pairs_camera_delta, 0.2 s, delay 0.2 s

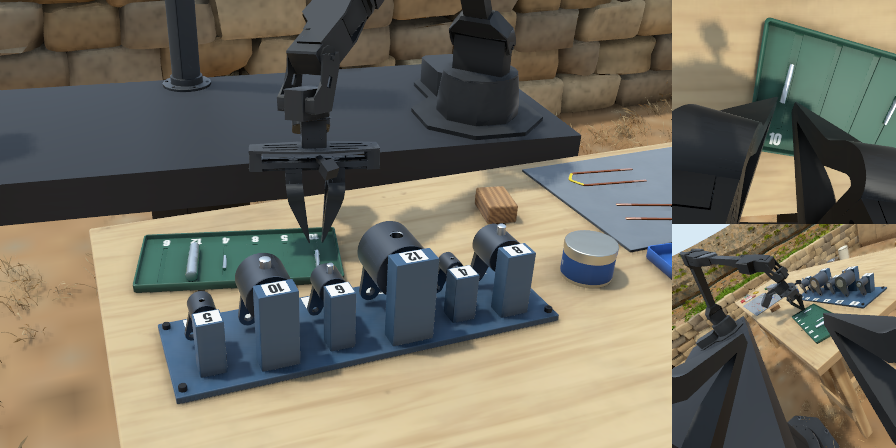R -439 -175 905, 99 14 -8, -16 64 -76, 66. L -24 9 918, 1 96 28, -100 3 -7, 14. Camera 480, 1 -88 -48

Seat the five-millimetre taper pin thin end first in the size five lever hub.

R: position x=+0 y=+0 z=+0 | L: position x=+1 y=+13 z=+8 rotation rx=+0.1 ry=-0.1 rz=-0.2
